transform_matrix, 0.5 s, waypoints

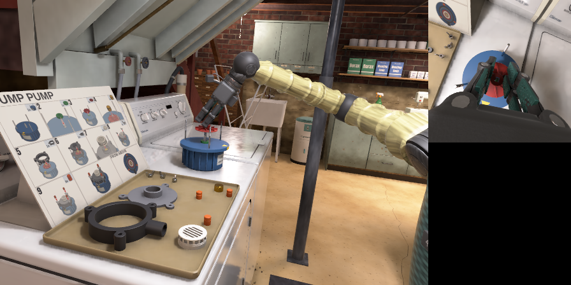R 663 -550 170, 55 -8 -83, -13 -99 1, 26. Camera 539 472 342, 8 -97 -24, -99 -10 7
matrix: 0.827 -0.127 0.547 0.663 -0.102 -0.992 -0.077 -0.550 0.553 0.008 -0.833 0.170; gripper: 0.026

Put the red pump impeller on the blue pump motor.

matrix: 0.828 -0.119 0.548 0.666 -0.095 -0.993 -0.072 -0.549 0.553 0.008 -0.833 0.163; gripper: 0.018
